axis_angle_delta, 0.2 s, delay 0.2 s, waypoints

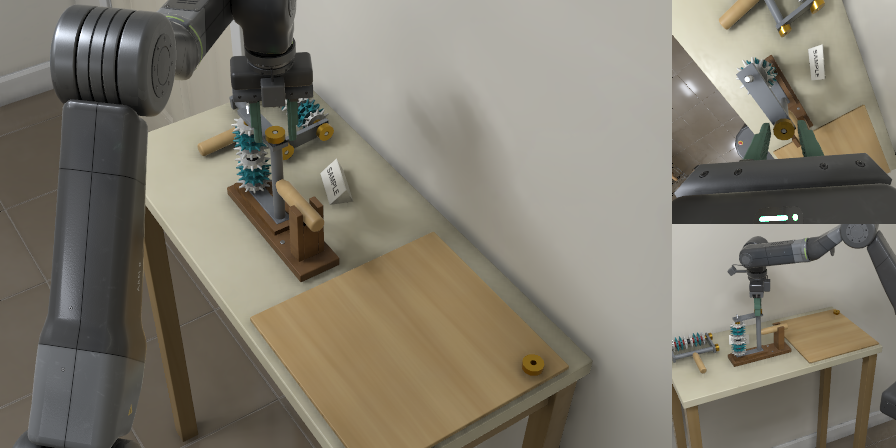R 647 215 195, 0 0 -100, 67 -74 0, 38. Camera -207 -527 1102, 58 43 -70, 59 -80 0

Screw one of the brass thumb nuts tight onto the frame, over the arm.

position: 0.0 0.0 0.1; rotation: 0.00 0.00 1.00 33.9
